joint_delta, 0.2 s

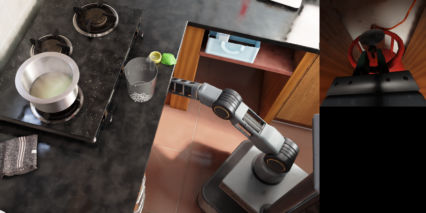R joints -9 59 57 122 24 51, 816 189 663, 85 48 -21, 49 -87 -1, 22. Torso joints 127. Base. Camera 92 779 2022, 31 -39 -87, -73 -69 4

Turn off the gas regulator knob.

R495535441457483549500 B500500500
